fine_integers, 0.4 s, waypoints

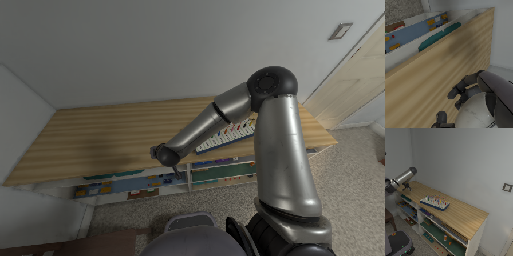R 409 73 157, 57 -29 -77, 15 96 -25, 13, tips 14 21 90, 14 57 92, 6 36 62, -8 34 55. Base. Head -8 52. Camera 125 -11 673, 61 -9 -79, -14 -99 0
40858,7307,15666,875,24843,-3784,1323,1437,2104,9021,1426,5741,9150,557,3633,6175,-806,3365,5506,0,0,0,-1399,9091

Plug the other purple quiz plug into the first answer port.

37519,17780,18623,-921,27339,-624,1391,1356,2088,9022,1424,5723,9109,558,3634,6187,-808,3366,5501,12,0,0,-1403,9091
